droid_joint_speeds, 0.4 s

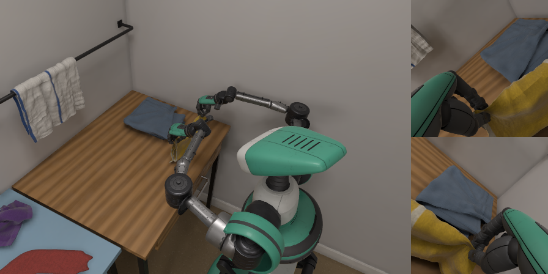R joints 105 84 -94 98 79 -45 16, 582 -430 978, 20 1 -98, 98 7 20, 0, tips 17 34 125, 22 50 125, 8 48 125, -12 47 122, -28 49 110. L joints 98 -7 -87 72 39 -80 78, 577 -187 979, 23 -2 -97, -97 7 -24, 0, tips 17 -36 125, 22 -50 126, 8 -50 126, -13 -47 122, -28 -49 109. Torso joints 216. Base. Camera 23 683 1952, 31 -67 -67, -87 -49 9

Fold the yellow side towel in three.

[-0.19, 0.35, -0.10, 0.37, -0.26, 0.38, 0.18, 1.00, 0.000, 0.000, 0.000, 0.000, 0.000, 0.000, 0.000, 0.000, 0.000, 0.000, 0.000, 0.000, 0.000, 0.000, 0.000, -0.16, 0.06, -0.18, 0.38, -0.29, -0.13, 0.36, 1.00, 0.000, 0.000, 0.000, 0.000, 0.000, 0.000, 0.000, 0.000, 0.000, 0.000, 0.000, 0.000, 0.000, 0.000, 0.000, 0.000, 0.000, 0.000, 0.000]
